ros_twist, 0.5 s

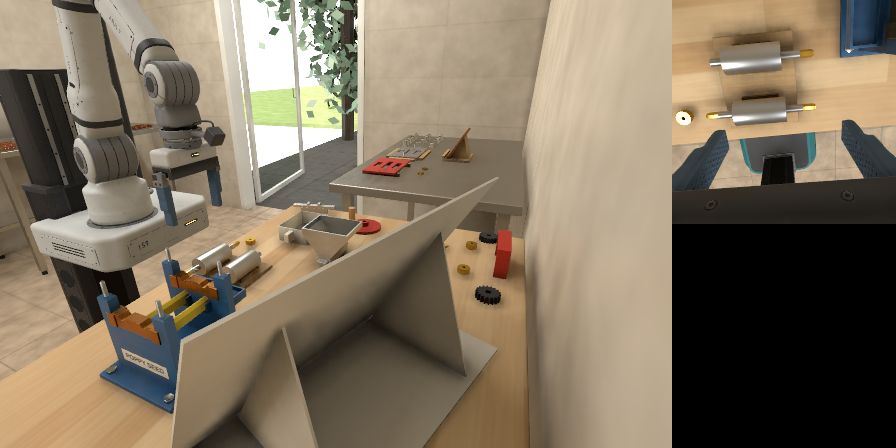R 422 -90 1010, 0 -1 -100, -3 -100 1, 102. Base. Camera 935 -554 1245, -39 83 -39, 91 41 -2

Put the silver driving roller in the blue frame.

twist: {linear: {x: -0.032, y: 0.060, z: -0.134}, angular: {x: 0.00, y: 0.00, z: 0.00}}
gripper: {position: 0.102}
cmd_vel: {linear: {x: 0.000, y: 0.000}, angular: {z: 0.000}}
